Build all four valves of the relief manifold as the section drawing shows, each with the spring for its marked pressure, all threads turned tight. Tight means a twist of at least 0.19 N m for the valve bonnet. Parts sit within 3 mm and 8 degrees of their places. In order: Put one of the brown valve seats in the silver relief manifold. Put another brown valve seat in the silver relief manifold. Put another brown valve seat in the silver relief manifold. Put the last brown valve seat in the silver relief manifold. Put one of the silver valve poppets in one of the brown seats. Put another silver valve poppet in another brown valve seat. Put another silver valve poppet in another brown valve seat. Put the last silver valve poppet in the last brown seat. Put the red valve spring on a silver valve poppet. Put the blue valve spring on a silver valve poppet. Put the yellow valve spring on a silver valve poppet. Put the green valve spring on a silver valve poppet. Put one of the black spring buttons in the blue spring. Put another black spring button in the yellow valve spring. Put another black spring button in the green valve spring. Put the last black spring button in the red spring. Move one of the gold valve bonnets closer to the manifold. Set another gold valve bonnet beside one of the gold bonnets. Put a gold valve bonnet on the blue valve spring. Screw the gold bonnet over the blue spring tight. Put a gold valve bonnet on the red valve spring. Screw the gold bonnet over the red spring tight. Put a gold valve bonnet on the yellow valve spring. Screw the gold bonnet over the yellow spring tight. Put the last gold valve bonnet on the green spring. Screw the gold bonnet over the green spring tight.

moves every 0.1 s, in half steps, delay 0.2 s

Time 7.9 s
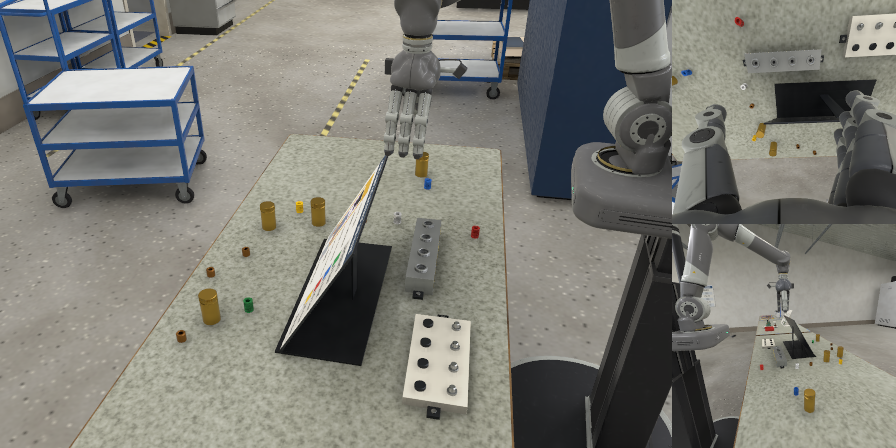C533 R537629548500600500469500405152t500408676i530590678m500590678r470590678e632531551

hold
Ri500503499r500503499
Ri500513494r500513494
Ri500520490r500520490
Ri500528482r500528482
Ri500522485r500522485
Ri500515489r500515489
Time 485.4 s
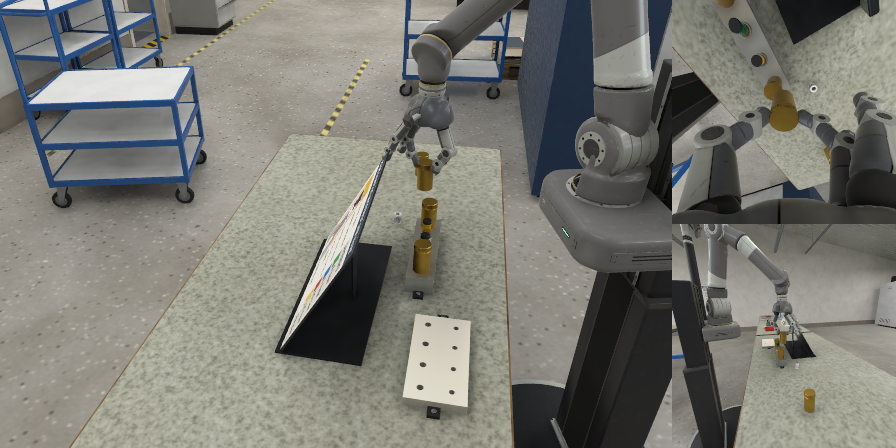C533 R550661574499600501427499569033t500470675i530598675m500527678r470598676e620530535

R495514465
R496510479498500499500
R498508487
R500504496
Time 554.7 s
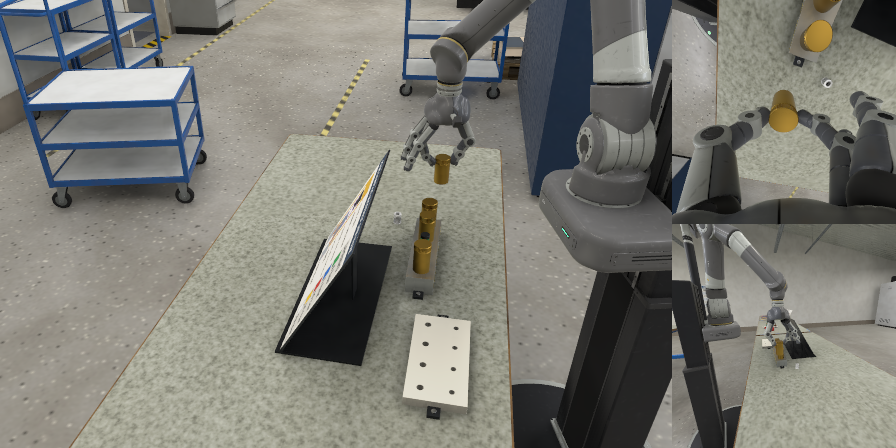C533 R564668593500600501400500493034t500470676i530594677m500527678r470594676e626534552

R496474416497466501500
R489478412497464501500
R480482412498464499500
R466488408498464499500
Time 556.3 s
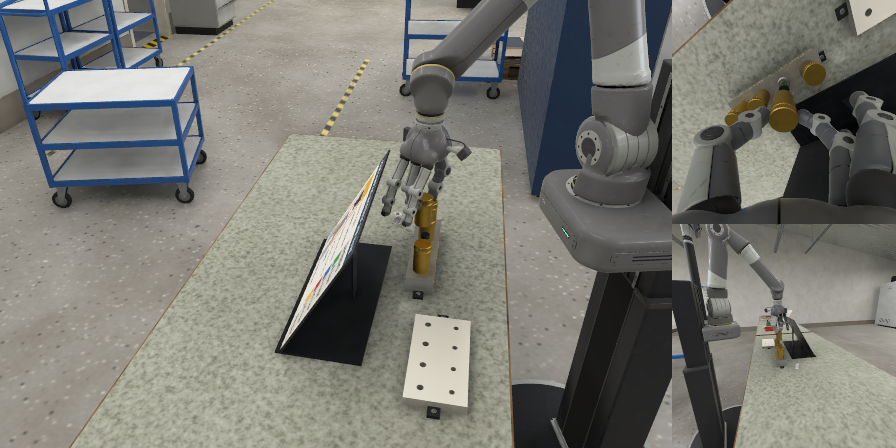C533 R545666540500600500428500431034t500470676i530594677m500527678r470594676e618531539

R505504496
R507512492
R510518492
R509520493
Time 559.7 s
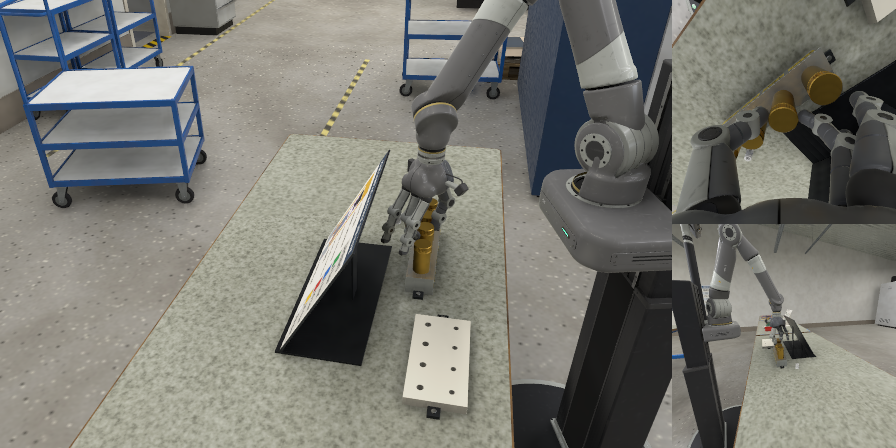C533 R547685538500600500422500437041t500467676i530594677m500530678r470594676e606538550

Ri500518489r500517490
Rt500504500i500523483m500495500r500523484
Rt500505500
Rm500494500
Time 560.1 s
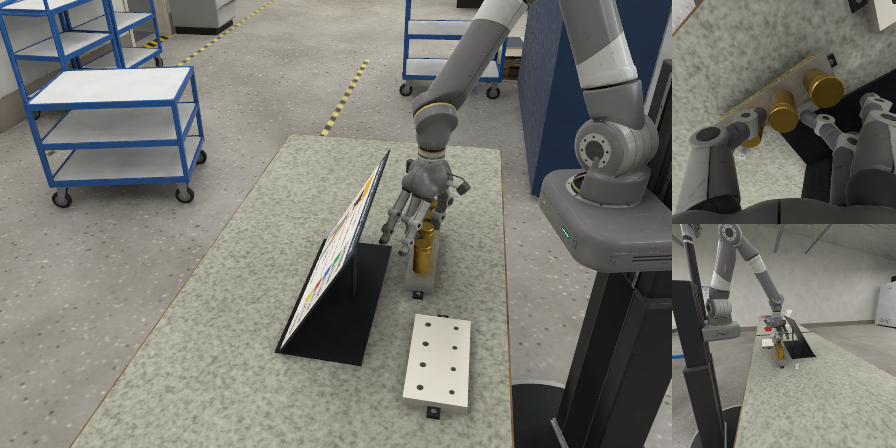C533 R547685538500600500425500434045t500464676i530608670m500533678r470608670e606538550

Rt500505500m500494500
Rt500499500m500494500
Rt500504499i500499501m500492498r500501499
Rt500509497i500494505m500485494r500497502
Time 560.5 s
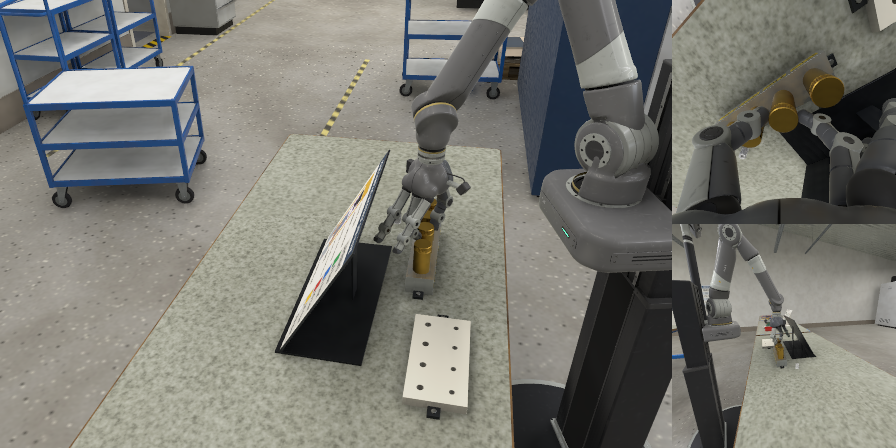C533 R547685538500600500425500434036t500468676i530625657m500527679r470623659e606538550

Rt500515496i500493506m500479492r500493506
R500500500500506500500i500492506r500491507
R499500502500542500500t500514496i500492506r500493505
R499500502500580500500i500492506r500494504
R499500502500596500500i500492505m500479493r500494504
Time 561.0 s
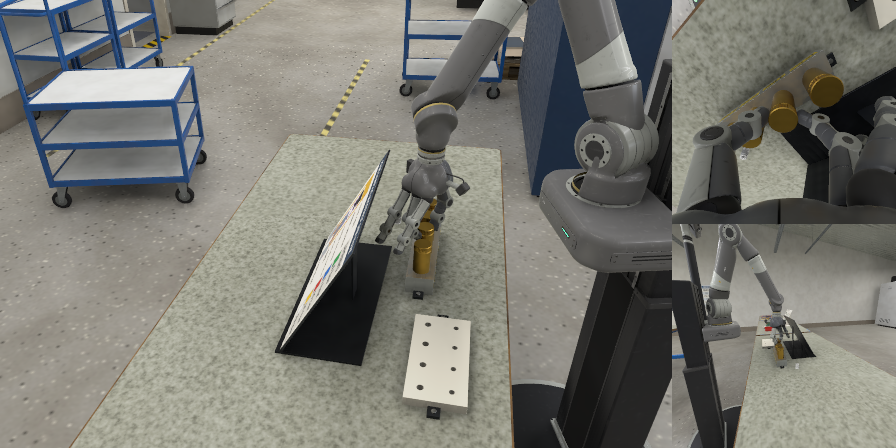C533 R547685538500600500421500439033t500470676i530617663m500526678r470614666e606538550

R499500502500598500500i500492505r500493504
R501500503500598500500i500492505r500494504e496496479
R501500503500598500500i500492505r500495503
R501500503500598500500i500492505r500495502
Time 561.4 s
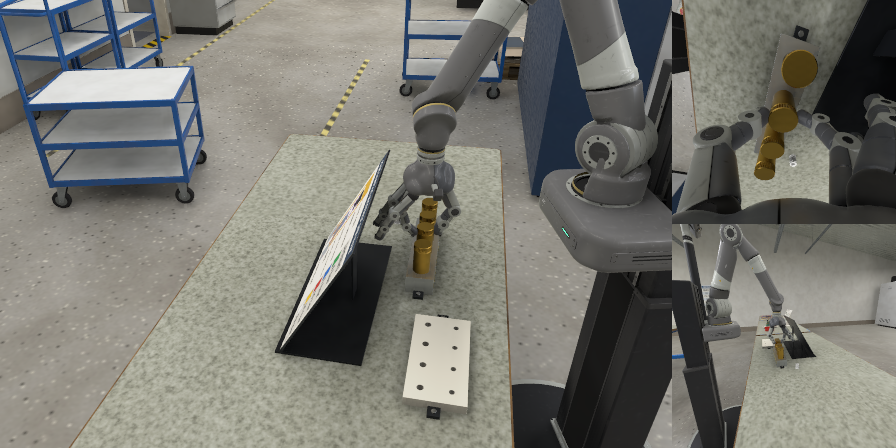C533 R547686538500600500400500508033t500470676i530608669m500526678r470606671e604536544

R501500503500598500500i500491504r500498501
R501500503500598500500r500497501
R501500503500590500500i500495502r500496502
R502500501500554500500
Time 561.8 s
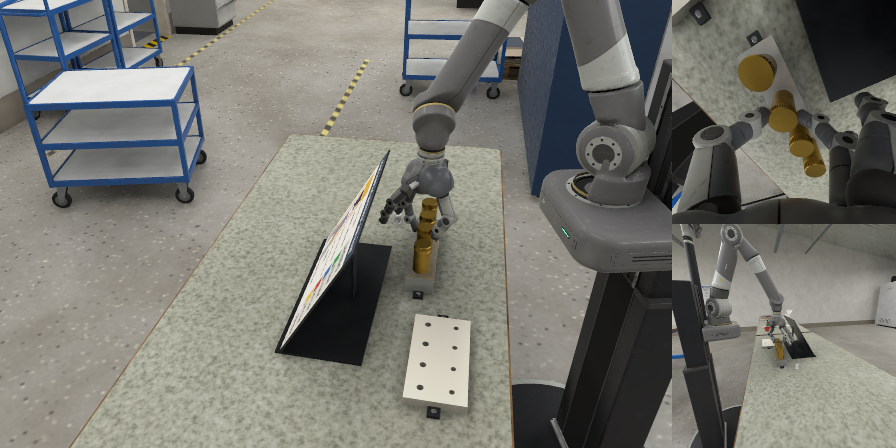C533 R547686538500600500434500575033t500470676i530598675m500526678r470602673e603535539

R502500501500518500500
Rr500497501
hold
Rt500510497m500485495r500499500
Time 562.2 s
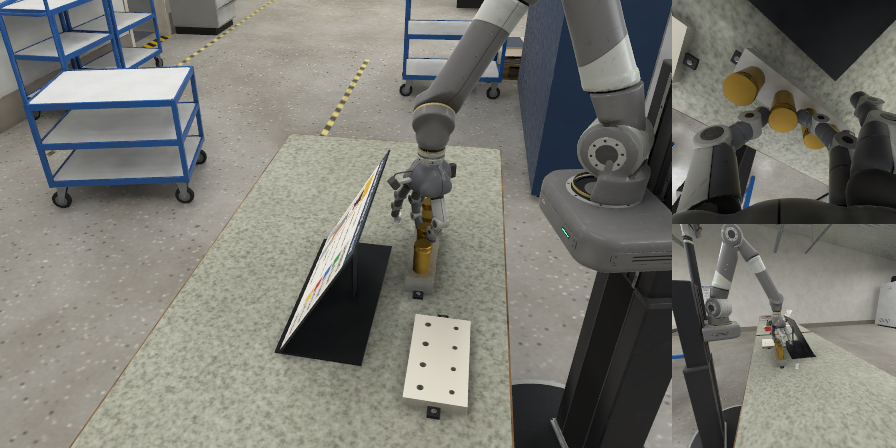C533 R547686539500600500463500593033t500470676i530595676m500526678r470598675e603535536

Rt500503499m500495498r500501500
R502500501500498500500t500499500m500501500r500502499
Rt500498500m500502500
R502500501500490500500t500497500m500503500
R500500500500456500500t500496500m500504500e503502515
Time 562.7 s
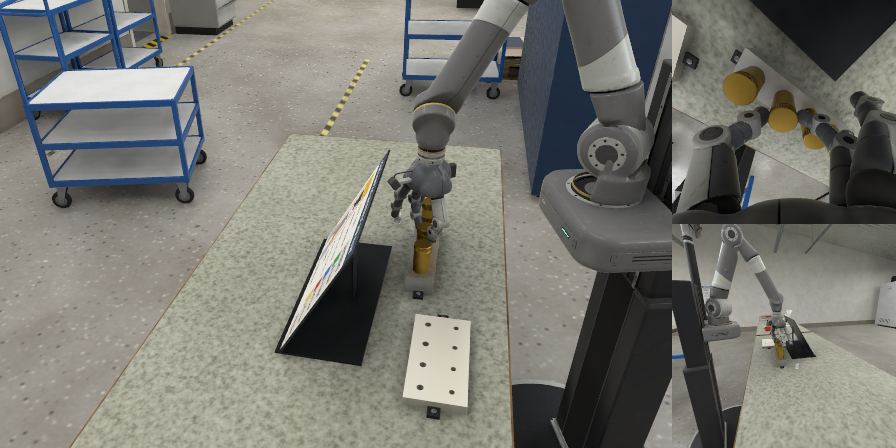C533 R547686539500600500462500592036t500468676i530595676m500527678r470597676e603535536

R498500499500420500500t500495500i500514493m500505500r500513493
R498500499500406500500t500497500i500517491r500520488
R499500497500404500500t500499500i500517490r500520488
R499500497500404500500t500501500i500516489r500515489
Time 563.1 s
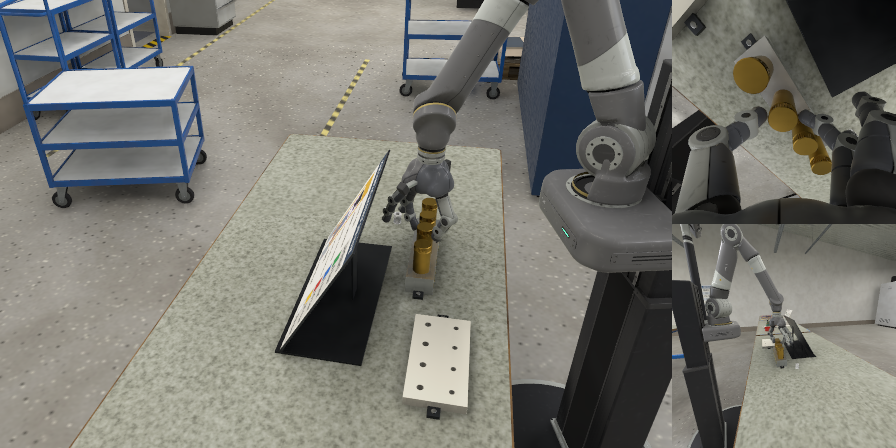C533 R547686539500600500427500569045t500464676i530601673m500532678r470603672e603535539

R500500500500404500500i500514490r500509492e504506528
R500500500500404500500i500511492r500506495
R500500500500404500500i500506495
R501500498501404498500r500502498
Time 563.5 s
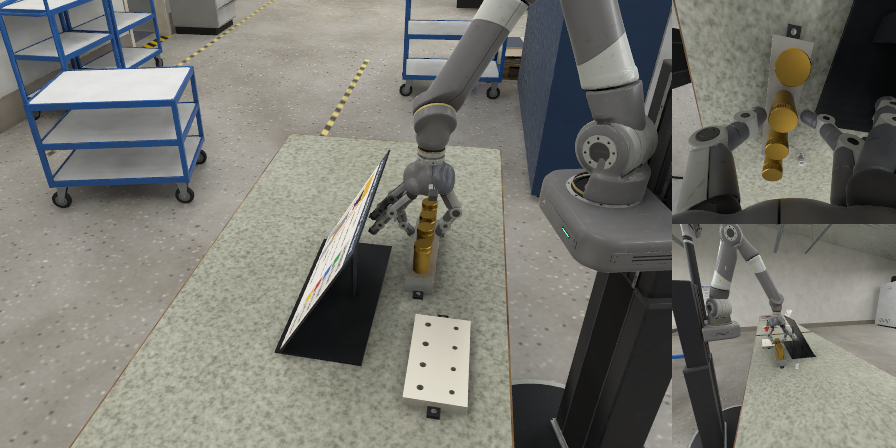C533 R547686538500600500400500510046t500464676i530619662m500533678r470620661e604536544

R501500498501410498500e506510529
R500500500500446500500i500502498
R499500502500484500500r500505496
R500500500500498500500r500505496
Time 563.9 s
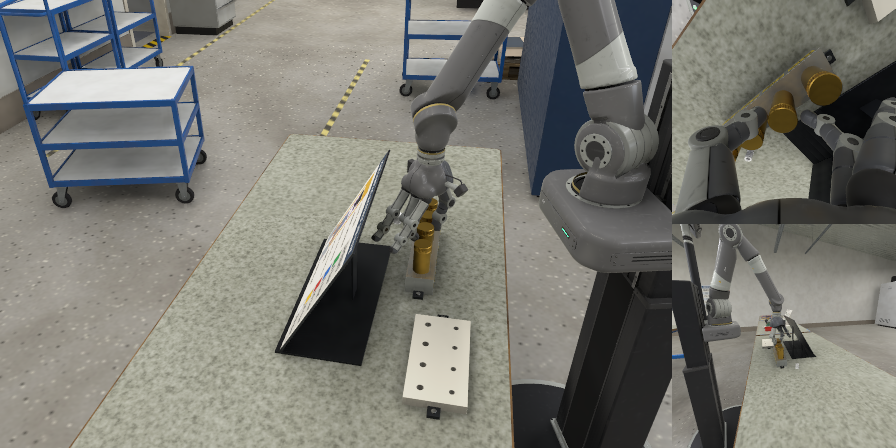C533 R547686538500600500420500441046t500464676i530623659m500533678r470622660e605538550

hold
hold
Rt500504500i500502498m500496500
Rt500505500m500495500
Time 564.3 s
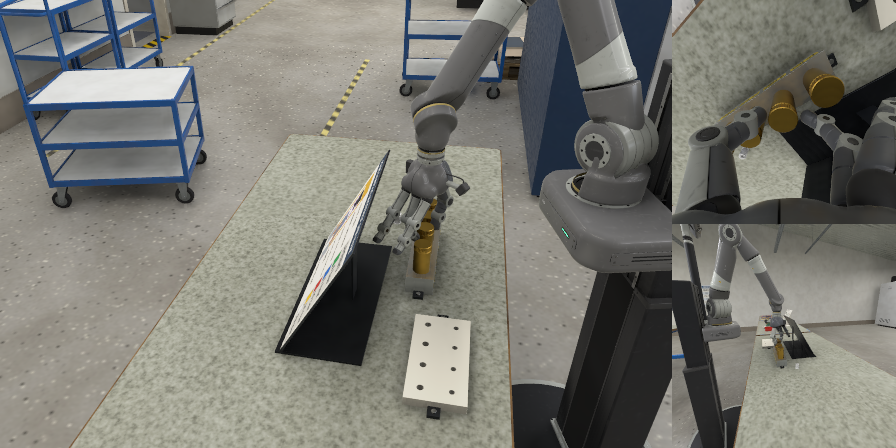C533 R547686538500600500424500434046t500464676i530623659m500533678r470624658e605538551

Rm500495500
Rt500505500m500495500
Rt500499500m500495500
Rt500501500m500498500
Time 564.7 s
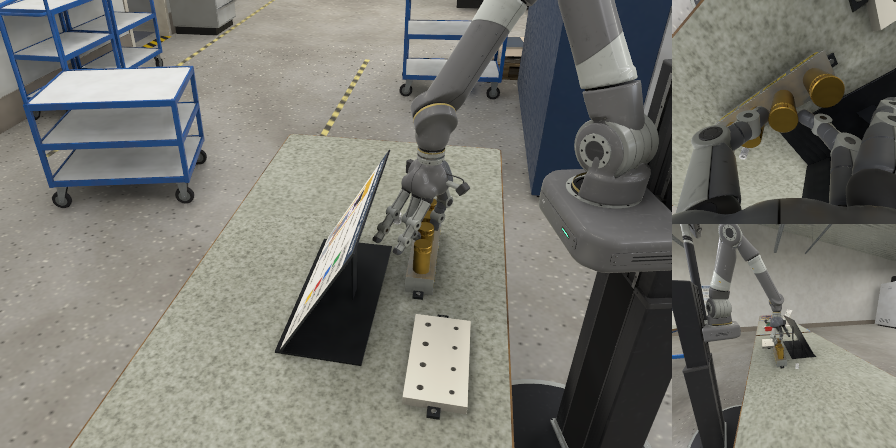C533 R547686538500600500424500435037t500468676i530622660m500529678r470625657e605538551

Rt500505498i500501499m500491497r500498501
Rt500512497i500497502m500484495r500495505
R500500500500508500500t500515496i500493505m500480493r500493506
R500500500500542500500i500492506r500492506
R500500500500578500500t500514496i500495504m500480493r500492506
R500500500500596500500i500498501m500479493r500492506
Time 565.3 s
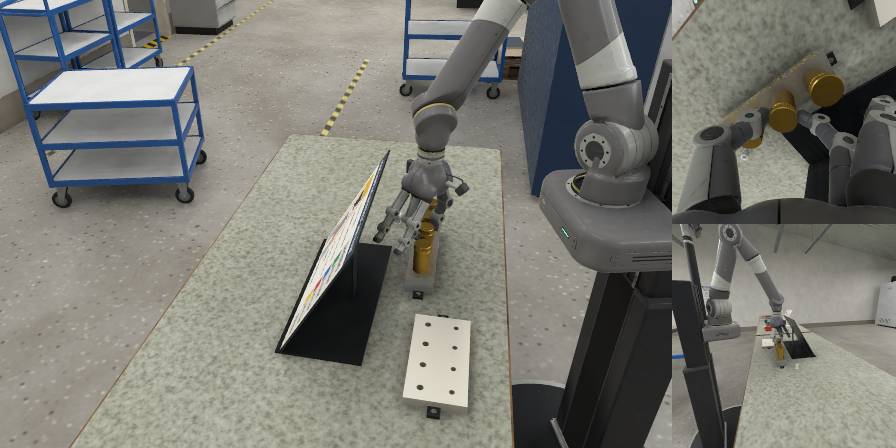C533 R547686538500600500420500440033t500470675i530613666m500526678r470619662e605538550

R500500500500598500500r500492505
R500500500500598500500i500499500r500492505
R500500500500598500500i500495503r500492505e495494481
R500500500500596500500i500493504r500492505
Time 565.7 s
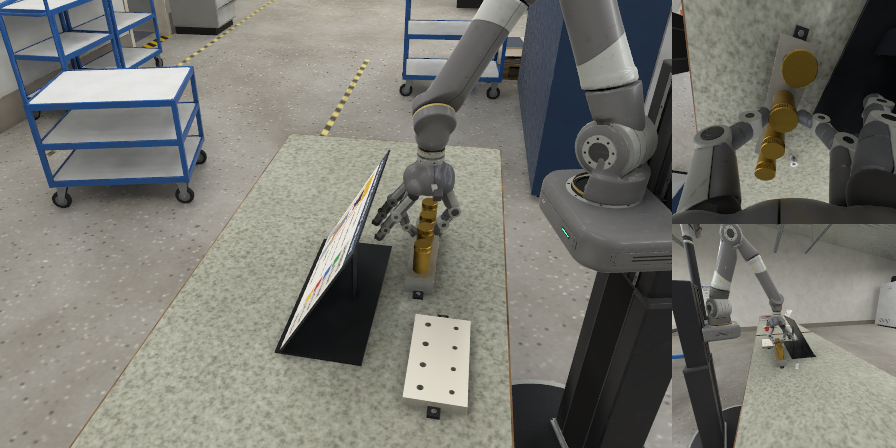C533 R547686538500600500400500499033t500470675i530609670m500526678r470611668e604536544

R501500503500596500500i500493504r500492505
R502500501500596500500
R502500501500590500500i500496502
R502500501500556500500
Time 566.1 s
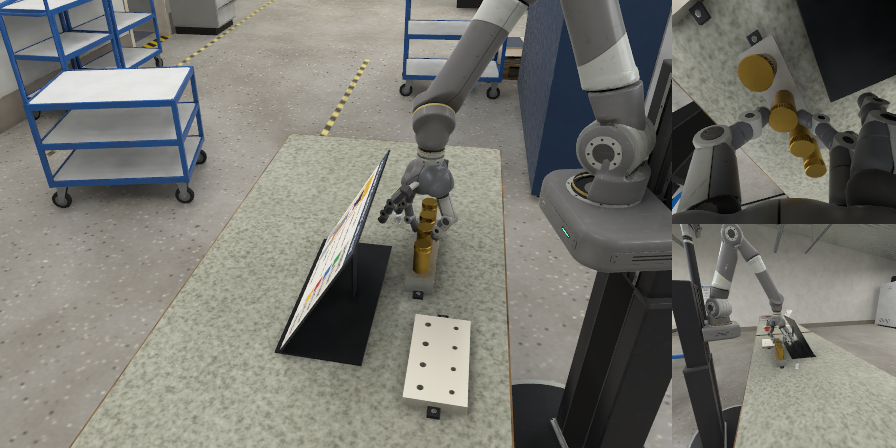C533 R547686538500600500433500575033t500470675i530602673m500526678r470600674e603535539

hold
R500500500500502500500i500497501
hold
hold
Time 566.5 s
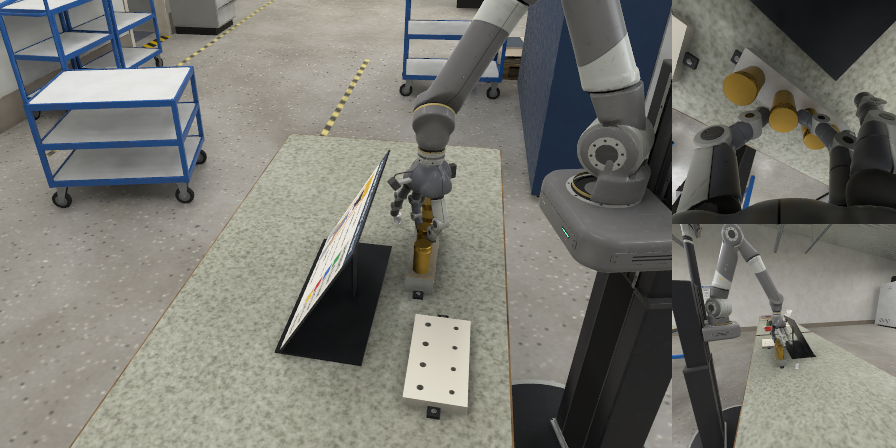C533 R547686538500600500463500593033t500470675i530599675m500526678r470598675e602535536

R500500500500498500500t500510497i500498501m500484495
Rt500503499i500501500m500495499
R502500501500498500500t500499500m500501500
R502500501500492500500t500498500m500502500
R500500500500458500500t500497500m500503500
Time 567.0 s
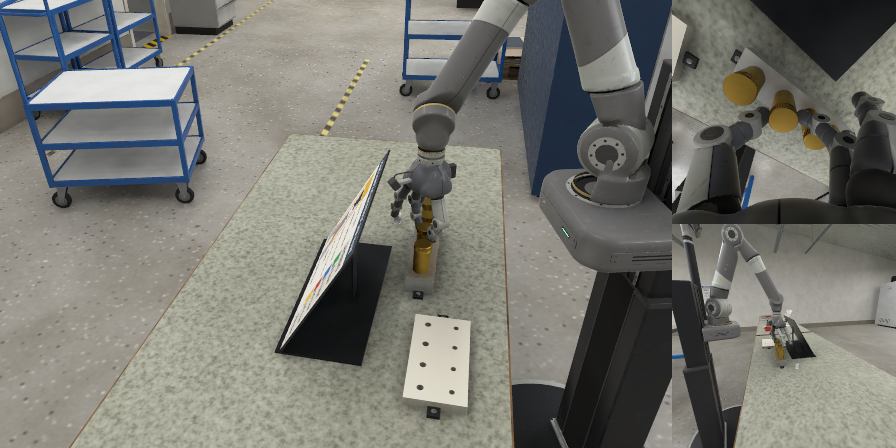C533 R547686538500600500462500592034t500469676i530597676m500527678r470598675e602535536

R500500500500420500500t500496500m500504500e506504522
R498500499500406500500t500496500
R500500500500404500500t500498500i500506497m500503500r500506497
R498500499500404500500i500515491m500502500r500514491
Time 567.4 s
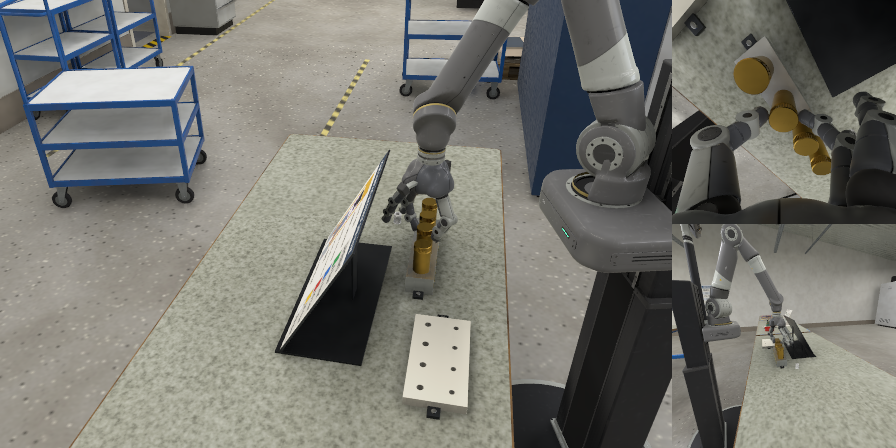C533 R547686538500600500427500569042t500466676i530598675m500531678r470598675e603535539

R498500499500404500500i500516490r500519487
R500500500500404500500i500515490r500517488e506506529
R501500498500404500500i500514490r500514490
R501500498500404500500i500510492r500508493
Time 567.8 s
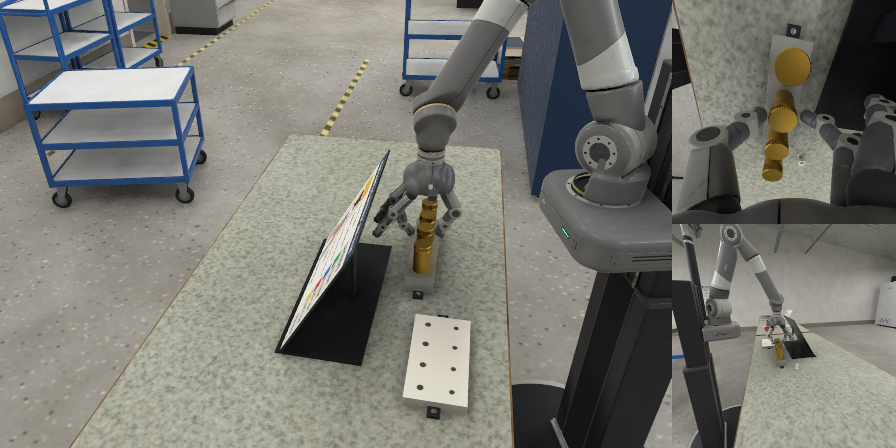C533 R546686538500600500400500501045t500465676i530611667m500533678r470613666e604536543

R501500498501412498500i500506494r500504496
R500500500501446498500i500504497r500503497
R499500502500482500500i500505496
Rr500505496
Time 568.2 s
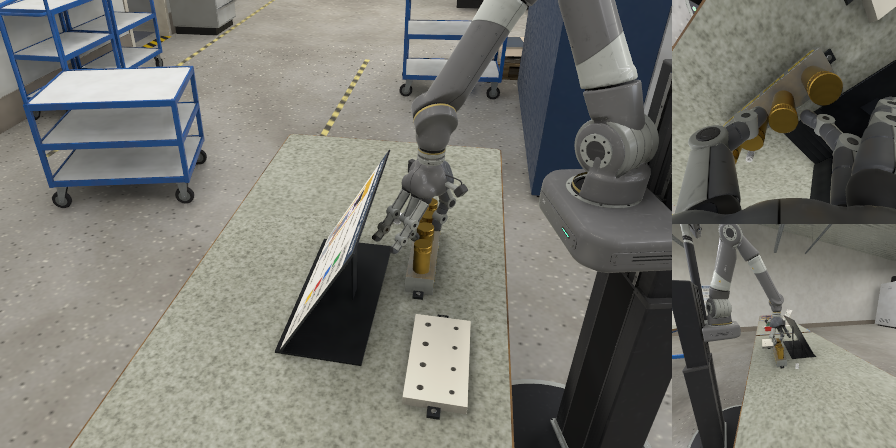C533 R547686538500600500422500438045t500465676i530620661m500533678r470620661e605537549

Ri500501498r500505496
Rt500504500m500495500r500503497
Rt500505500
Rm500494500
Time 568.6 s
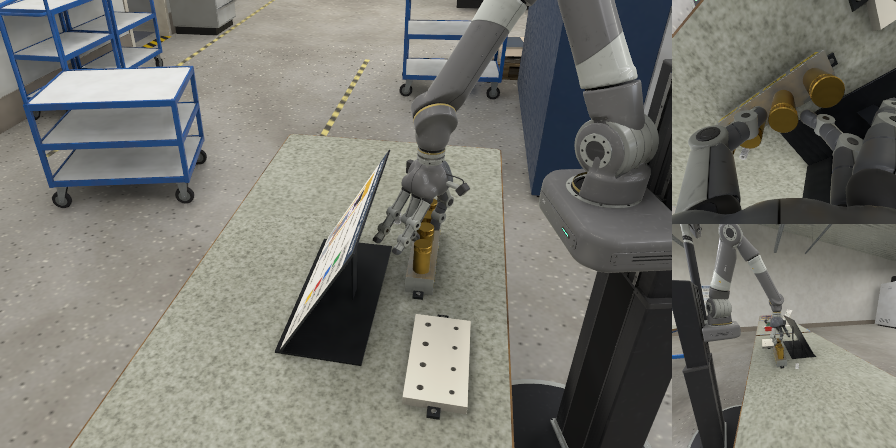C533 R547686538500600500424500435045t500465676i530624658m500533678r470624658e605538550

Rt500505500m500494500
Rt500499500m500499500
Rt500504499i500504496m500492498r500502498
Rt500510497i500501499m500485495r500499501
Rt500514496i500497503m500479492r500495504
R500500500500508500500i500494504r500492506
R500498500500542500500t500514496i500494504m500479493r500491506
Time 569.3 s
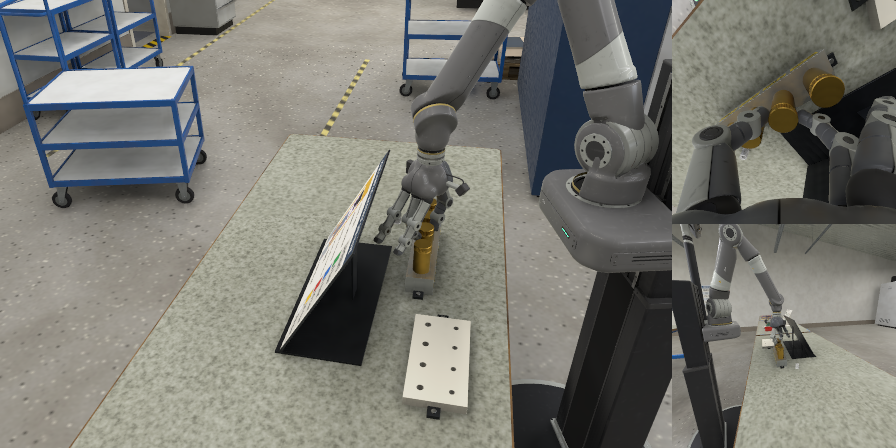C533 R547686538500600500424500435035t500469676i530618663m500527678r470620661e605538550

R500498500500578500500i500494504r500492506e498494480
R500498500500594500500i500492505r500492505
R500498500500598500500i500492505r500492505
R500498500500598500500i500492505r500496502
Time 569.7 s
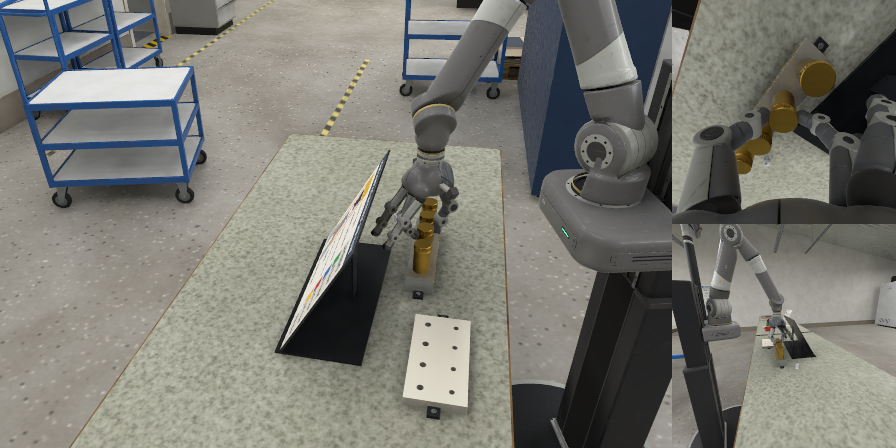C533 R547686538500600500407500463034t500470675i530611668m500526678r470611668e604537548

R501498503500596500500i500493504r500495503
R501498503502596501500r500495503
R502498501502596501500e498496480
R502498501500596500500
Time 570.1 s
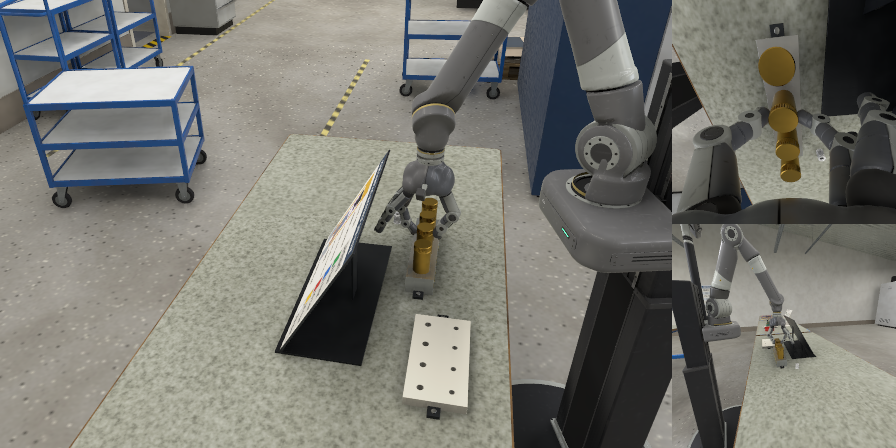C533 R547686538500600500411500545034t500470675i530601674m500526678r470604672e603536542

R501498503500590500500i500498501r500499500
R502498501500556500500
hold
R501498503500502500500i500498500r500497501
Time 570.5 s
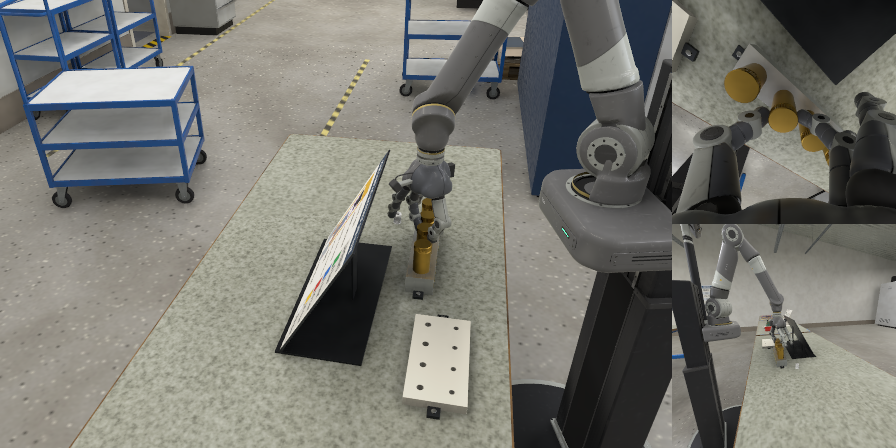C533 R547686538500600500460500592034t500470676i530599675m500526678r470599675e602535537

R502498501
hold
Rt500510497i500498501m500484495r500498501
R502498501500498500500t500503499i500500501m500495498r500501500
Rt500499500i500501500m500501500
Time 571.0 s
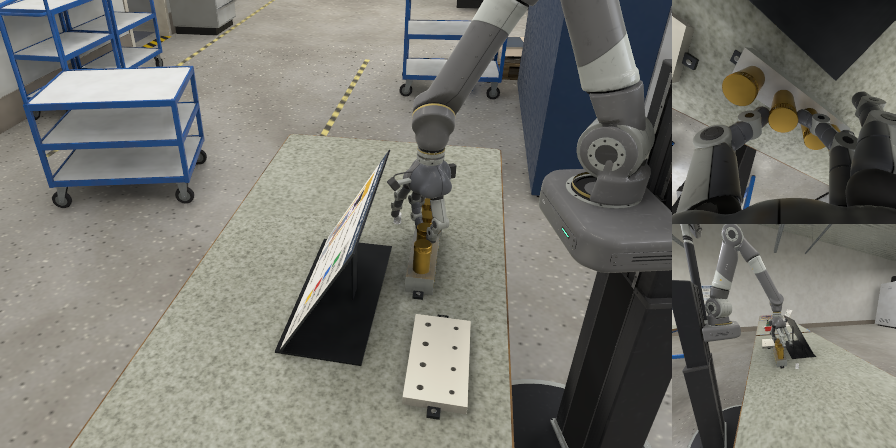C533 R547686539500600500463500593034t500470676i530596675m500526678r470597675e602535537

R502498501500496500500t500498500i500501500m500502500
R500500500500490500500t500497500m500503500
R500500500500458500500t500496500m500504500
R498500499500422500500t500496500i500513492m500505500r500513492
R500500500500406500500t500498500i500517490r500516490
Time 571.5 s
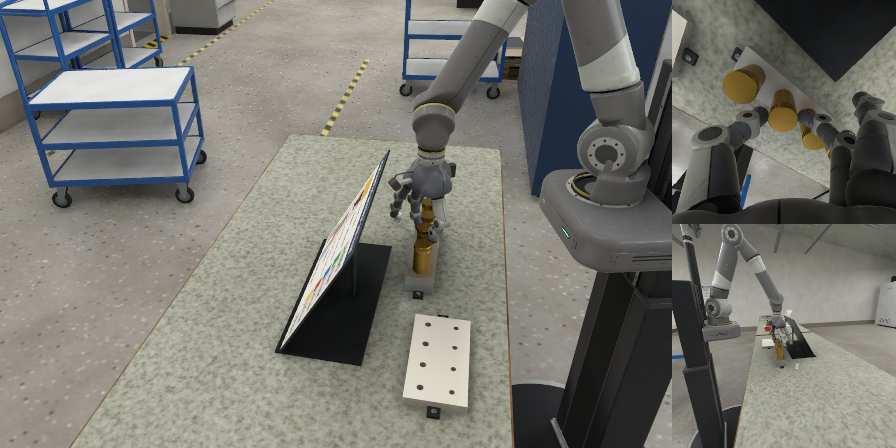C533 R547686539500600500456500590039t500466676i530597676m500529678r470598675e602535537

R500500500500404500500i500516490r500516490e505504526
R501500498500404500500i500516489r500515489
R500500500500404500500i500512491r500512491
R500500500500404500500i500509493r500509493
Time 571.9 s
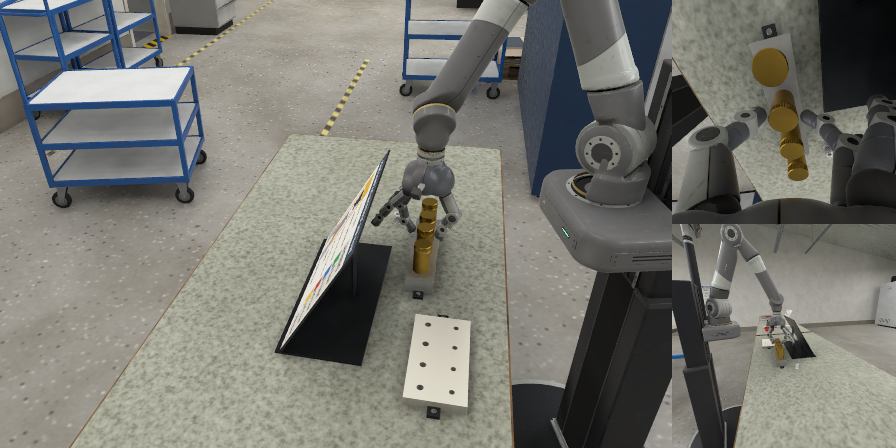C533 R547686538500600500408500538046t500464676i530613666m500533678r470613666e603536541

R499500497500404500500i500504496
R501500498500406500500e507508532
R500500500500412500500
R500500500500446500500
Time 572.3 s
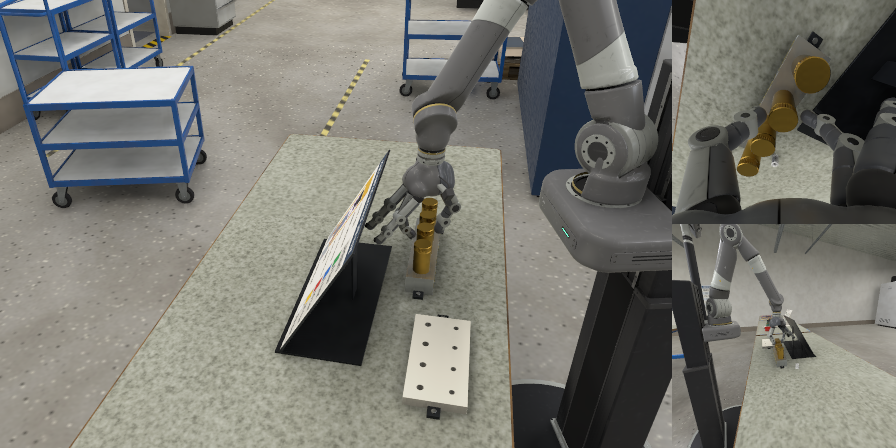C533 R547686538500600500406500465046t500464676i530623658m500533678r470624657e604537546

Rr500500499
hold
Rr500501499
R501500503500500500500t500504500m500495500
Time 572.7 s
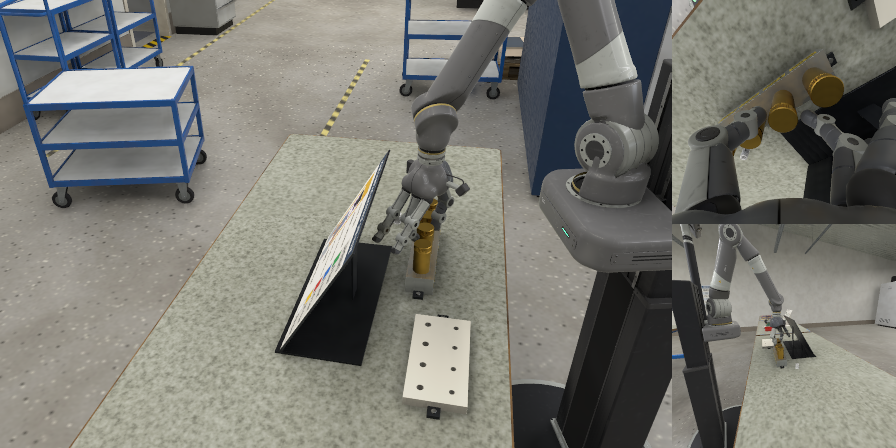C533 R547686538500600500423500436046t500464676i530624657m500533678r470623658e605538550

Rt500505500r500504496
Rt500505500m500494500
Rt500505500m500494500
Rt500501500m500494500
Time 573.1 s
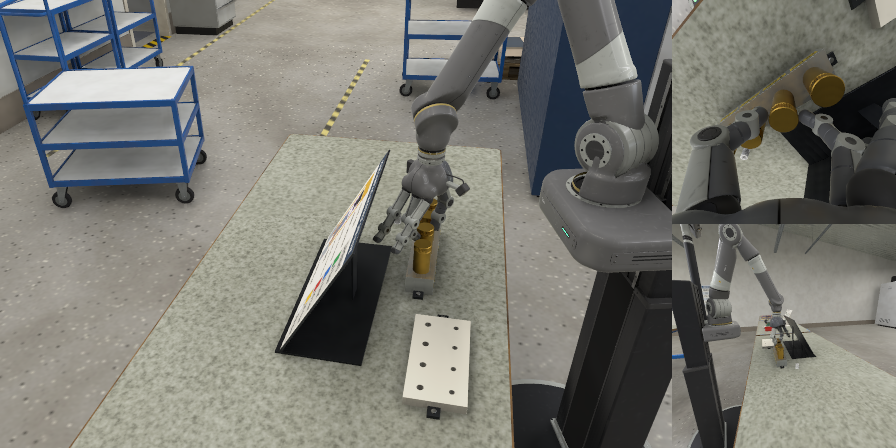C533 R547686538500600500423500436040t500467676i530624657m500530678r470622660e605538550

Rt500504499i500499501m500493498r500503497
Rt500509497i500494505m500485495r500500499
Rt500514496i500493506m500479492r500496503
R500500500500508500500i500492506r500494504
R500498500500542500500t500514496i500492506m500479493r500495504
R500498500500578500500i500492506r500497502
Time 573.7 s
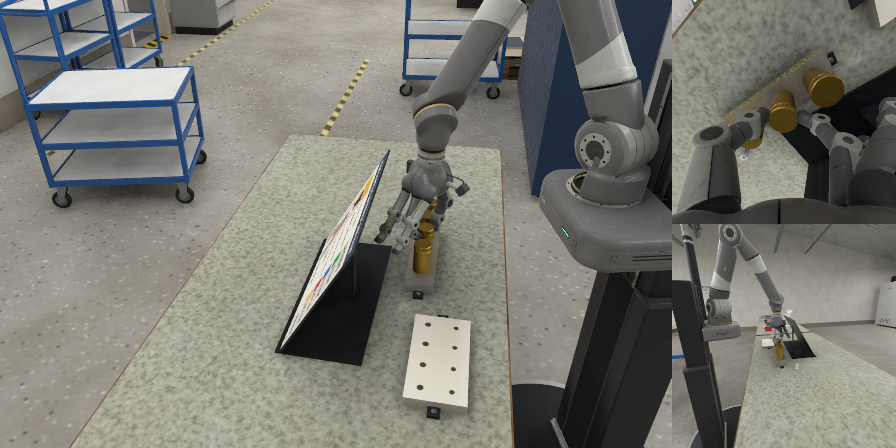C533 R547686538500600500423500436034t500469676i530620661m500527678r470616665e605538550

R500500500500594500500i500492505
R501500503500596500500i500492505r500499500
R501498503500596500500i500492505r500497502
R502498501500596500500i500492505r500495503e498496480
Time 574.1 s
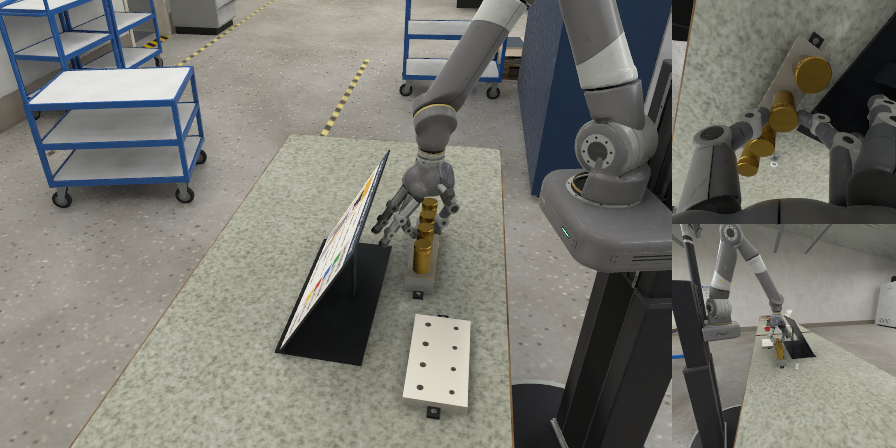C533 R547686538500600500402500482034t500470676i530611667m500527678r470609670e604537546

R502500501500596500500i500492505r500494503
R501500503500596500500i500492504r500497502
R502498501500596500500r500497501
R502498501500590500500i500496502r500496502
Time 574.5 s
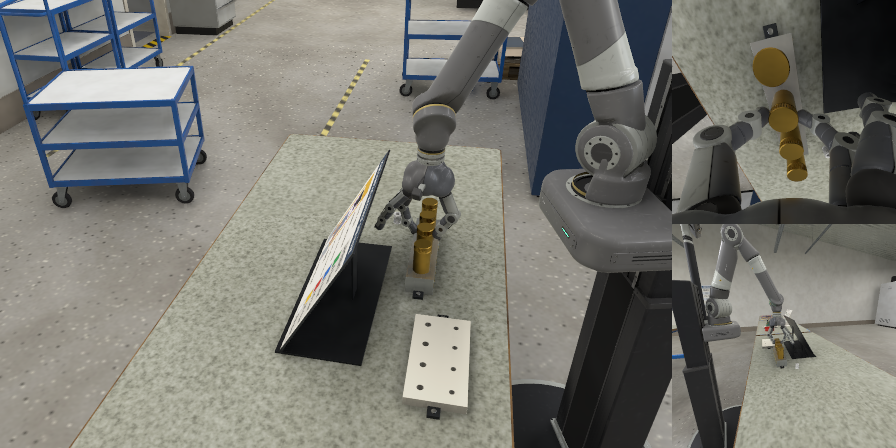C533 R547686538500600500415500553034t500470676i530602673m500527678r470604672e603536541

R501500503500554500500i500497501r500498501
R502498501500518500500r500497501
hold
hold
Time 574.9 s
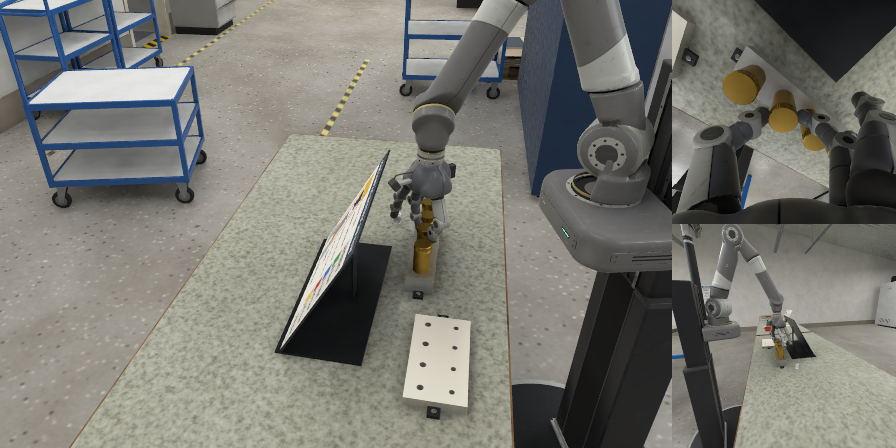C533 R547686539500600500461500592034t500470676i530596676m500526678r470600674e602535537

Rt500511497m500484495r500498501
R502500501500496500500t500504499m500494498r500501500
Rt500499500m500501500
R502498501500490500500t500498500m500502500
R500500500500456500500t500497500m500503500
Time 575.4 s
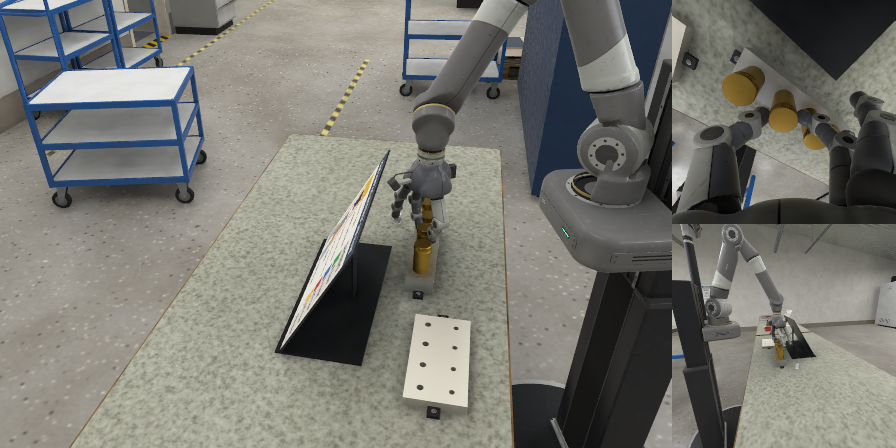C533 R547686539500600500463500593034t500469676i530594676m500527678r470598675e602535536

R500500500500420500500t500496500m500504500e506504522
R498500499500406500500
R500500500500404500500t500498500i500514493m500504500r500512492
R498500499500404500500i500517491m500502500r500516490
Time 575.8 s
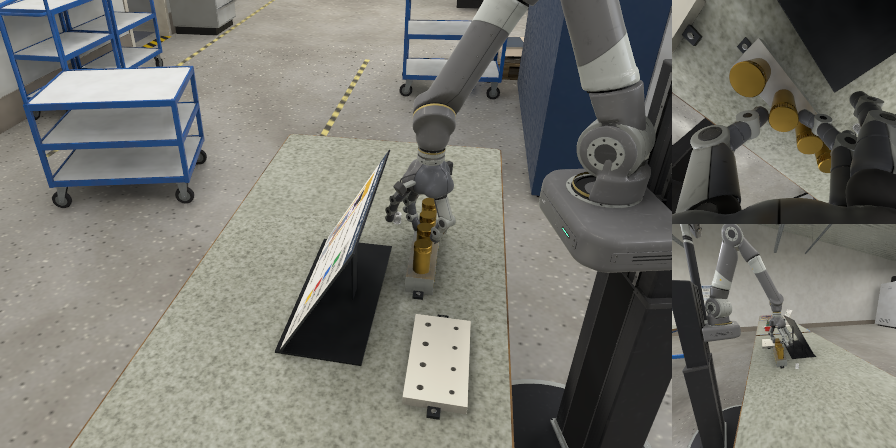C533 R547686539500600500435500576041t500466676i530594676m500530678r470599675e603535539

R498500499500404500500i500521488r500516490
R500500500500406500500i500518488r500514490e506506529
R501500498500406500500i500514490r500511492
R501500498500406500500i500508493
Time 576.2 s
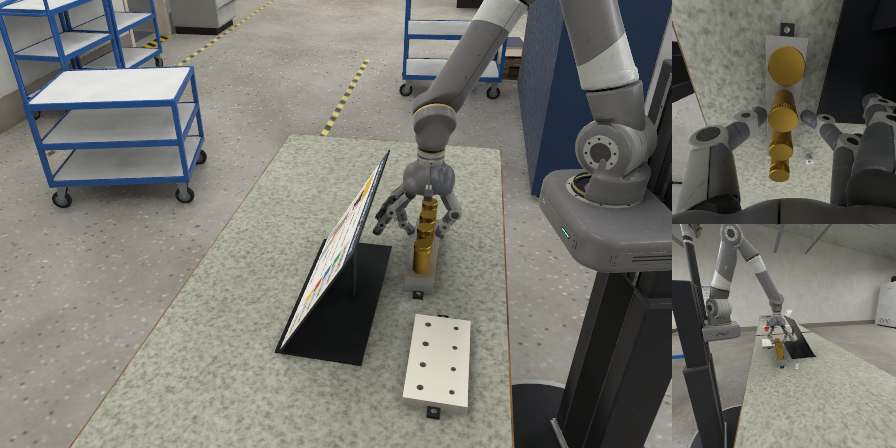C533 R547686538500600500401500511046t500464676i530610668m500533678r470613666e604536543

R501500498500412500500i500504496r500504496
R500500500500446500500i500503497r500501499
Ri500505496r500503497
Rr500503497
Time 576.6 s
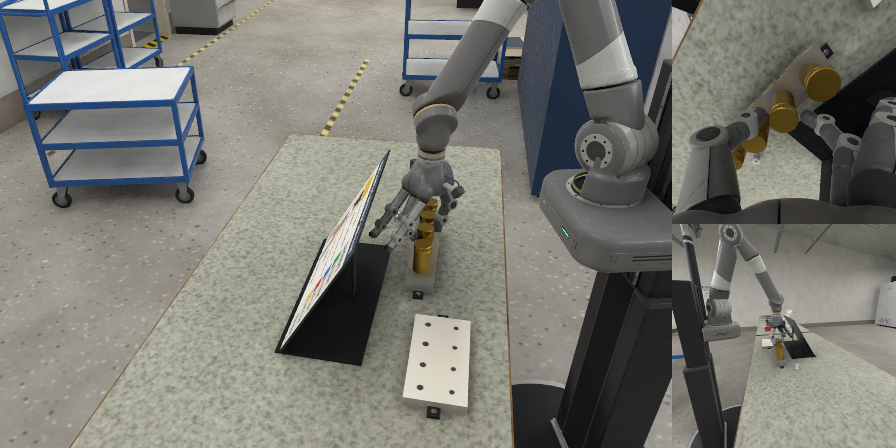C533 R547686538500600500418500443046t500464676i530621660m500533678r470623659e605537549

Rr500504496
Rt500504500i500501499m500495500r500503497
Rt500505500m500494500
Rt500505500
